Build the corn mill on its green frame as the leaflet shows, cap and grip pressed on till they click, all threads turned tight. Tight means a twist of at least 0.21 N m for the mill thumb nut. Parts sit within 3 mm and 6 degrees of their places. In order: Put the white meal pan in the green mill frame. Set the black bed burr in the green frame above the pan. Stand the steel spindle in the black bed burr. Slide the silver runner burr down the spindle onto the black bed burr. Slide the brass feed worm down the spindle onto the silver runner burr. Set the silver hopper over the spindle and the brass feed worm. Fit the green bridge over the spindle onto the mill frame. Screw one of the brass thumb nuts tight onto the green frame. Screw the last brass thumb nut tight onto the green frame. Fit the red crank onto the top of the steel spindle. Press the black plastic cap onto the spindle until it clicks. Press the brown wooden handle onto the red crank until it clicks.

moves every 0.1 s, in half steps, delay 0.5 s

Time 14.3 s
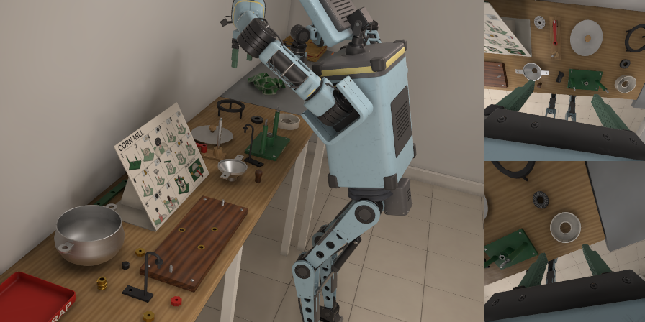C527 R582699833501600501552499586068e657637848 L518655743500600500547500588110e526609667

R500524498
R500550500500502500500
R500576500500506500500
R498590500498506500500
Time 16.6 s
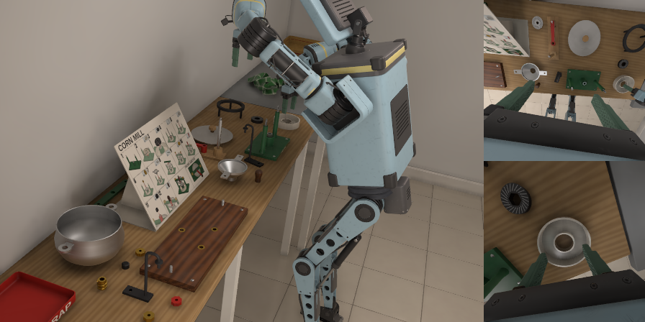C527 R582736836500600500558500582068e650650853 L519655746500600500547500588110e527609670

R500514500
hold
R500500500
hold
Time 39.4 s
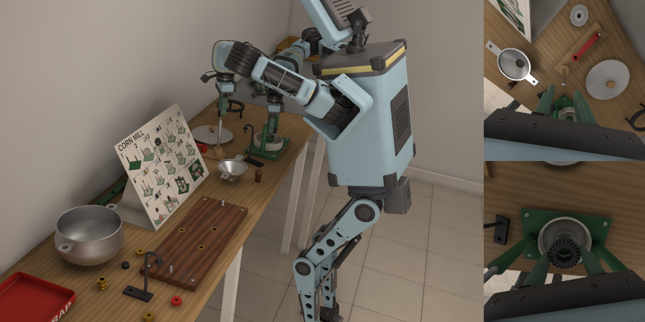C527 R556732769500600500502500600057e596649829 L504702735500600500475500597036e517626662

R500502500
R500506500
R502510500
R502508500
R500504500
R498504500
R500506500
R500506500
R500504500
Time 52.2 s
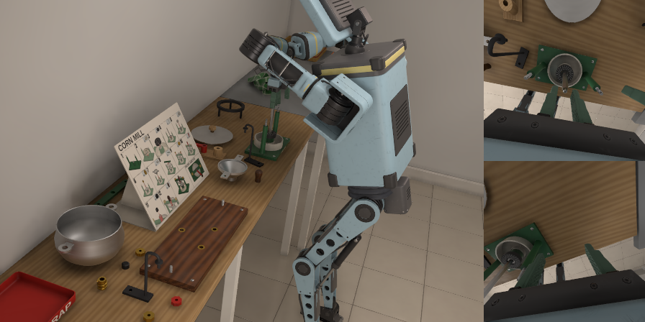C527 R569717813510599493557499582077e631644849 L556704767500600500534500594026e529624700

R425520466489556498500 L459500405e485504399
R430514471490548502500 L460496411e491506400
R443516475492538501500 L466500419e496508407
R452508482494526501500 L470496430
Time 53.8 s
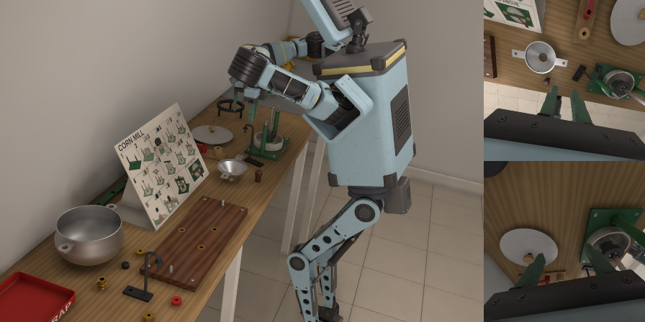C527 R529726796496595468599500488077e602654835 L532698714500600500534500594026e520623640

L498502498 B504518508
B505523511
B507528513
B508531514
B508533515
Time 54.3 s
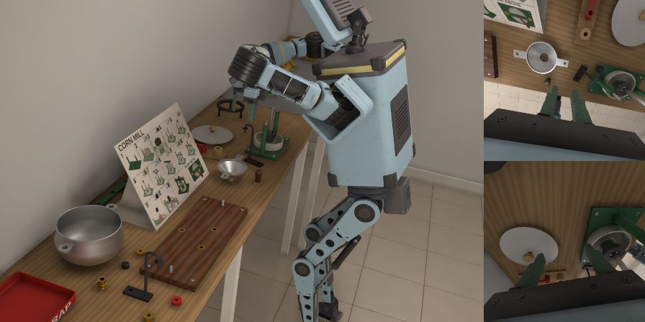C527 R527726794496595468599500488077e601654834 L531698712500600500533500594026e520623639

B508535516
B508536516
B508536516
B508534515
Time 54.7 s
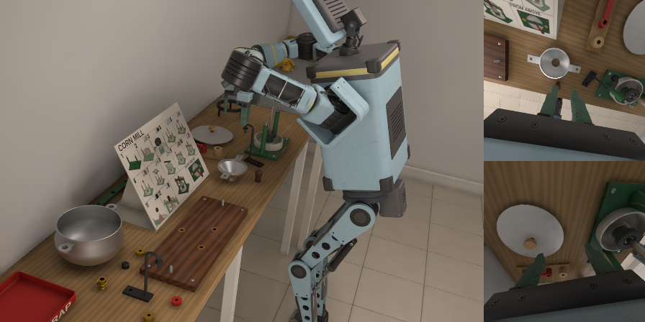C527 R517726782497595468600500492077e591654825 L524698700500600500530500595026e515623628

B507532514
B507529513
B506526512
B505521510
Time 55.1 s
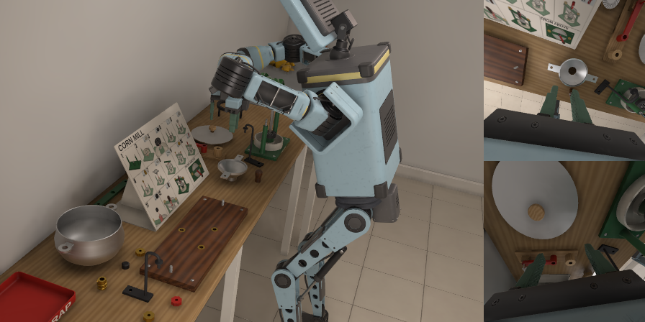C527 R503726764499595468600500497077e575654812 L514698683500600500526500597026e509623611

B504515507
B502510505
hold
hold
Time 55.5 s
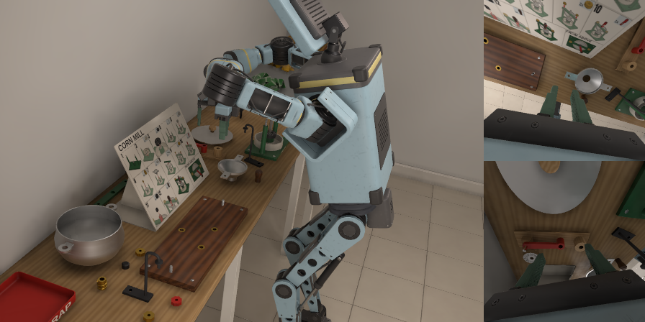C527 R492726748500595468600500501077e561654798 L506698667500600500521500598026e504623595

hold
hold
hold
hold
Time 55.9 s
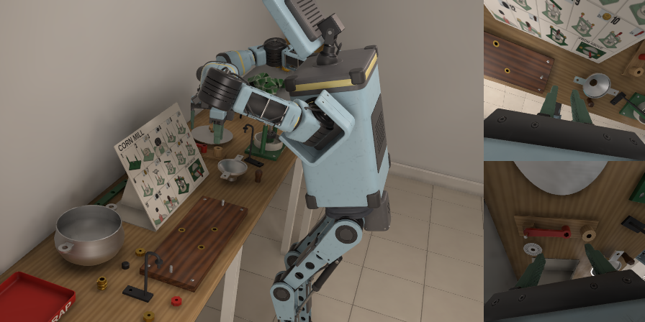C527 R487727741501595468600500503077e554654791 L503698660500600500519500598026e502623586

hold
hold
R480508489498514500500
R459516476494530501500
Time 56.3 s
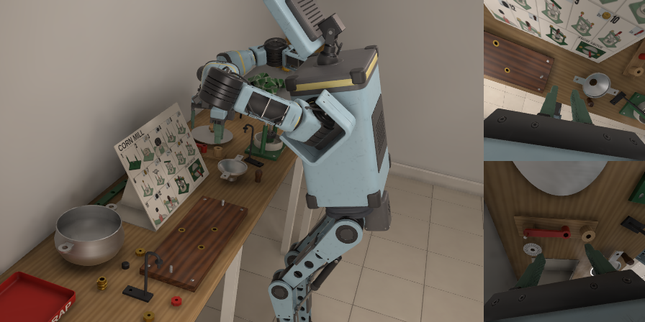C527 R487726741501595468600500503077e554654791 L503698661500600500520500598026e502623586

R443524465492548501500
R433526463490560502500
R430528461489566504500
R431528463489568506500e476508466
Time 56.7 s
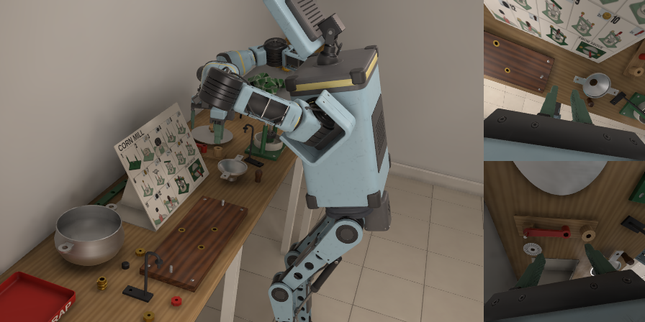C527 R487727741501595468600500502077e554654790 L503698660500600500520500598026e502623586

R438528468491558506500e476504464
R447528475493544507500
R460528480497528505500
R473524486498512502500
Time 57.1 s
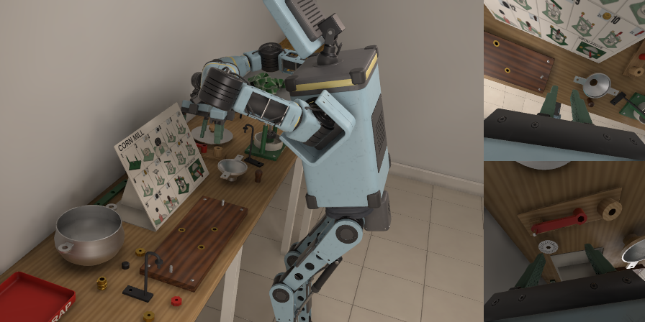C527 R474732733487592464594499465077e549658785 L503698660500600500520500598026e502623586

R487514494
hold
hold
hold
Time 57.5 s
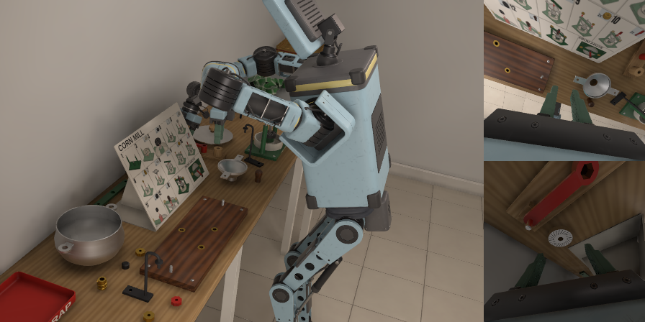C527 R462738727470589467573500432077e544660777 L503698660500600500520500598026e502623586

hold
hold
hold
R505516503
R505532505
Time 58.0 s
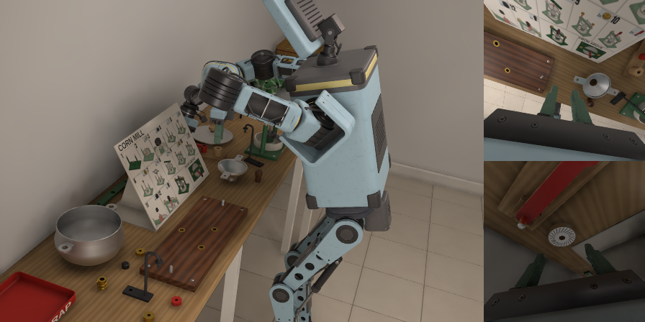C527 R459741726468589467571500430077e542663773 L503698660500600500520500598026e502623586

R503540504500502500500
R500538502
R502532500
R500522500
R498512500
hold
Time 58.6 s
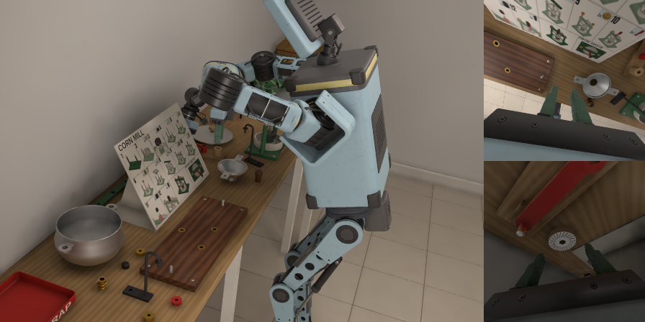C527 R460744726468589467572500430077e542665774 L503698660500600500520500598026e502623586

hold
hold
hold
hold
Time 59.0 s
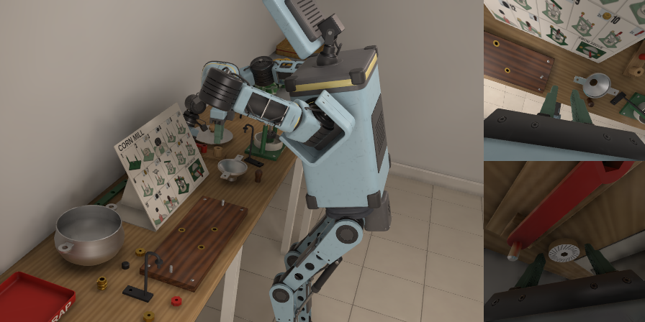C527 R460751727468589468571500430077e542670772 L503698660500600500520500598026e502623586

hold
R500500500500500500460 L500500500500500500524
R500500500500500500460
R500500500500500500460
R500500500500500500460
R500500500500500500490
R500500500500500500490
R500494500500500500490 L494500489500494500500
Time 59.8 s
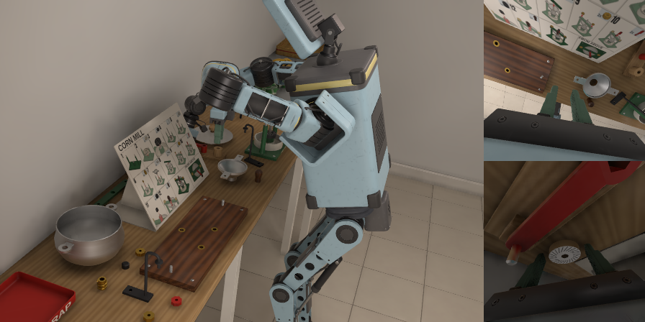C527 R460751727468589468571500430068e542670772 L503698660500600500520500598033e502623586

R500486500 L485500470500486498500
R500474498 L474500446499472496500
R502466498e499472504 L463500427499460494500e530520428
R507456503500498500500 L457500416501450494500e539524420
R517448507 L454500410501442494500e541544418
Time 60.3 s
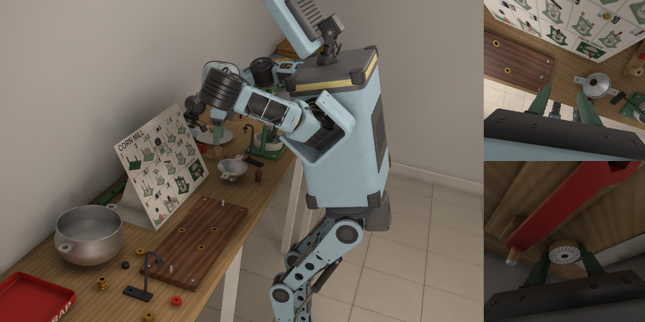C527 R460751727468589468571500430056e542670772 L503698660500600500519500598050e502623586

R537442516500492500500 L456500408501436492500e541558422
R555432525500482500500 L454498410503432491500e547546431
R568426531500474500500 L455498414503430493500
R576430532500470500500 L455500416505430493500
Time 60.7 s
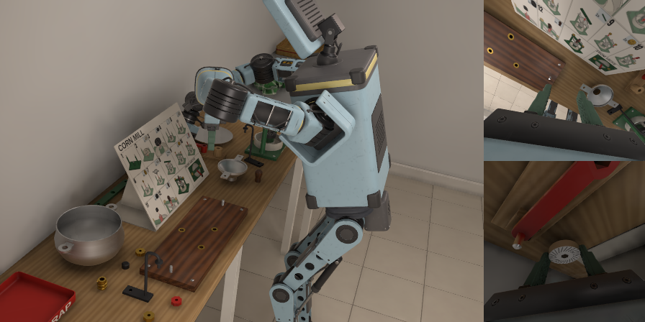C527 R460746727468589468571500430056e542667773 L496698647504600500496500600050e506627575

R578430531500466500500 L456500420505432493500
R581432533500464498500 L456500422505432495500
R579432533498462498500 L457500424506430497500
R581432533498458498500e558476545 L457500426508430497500
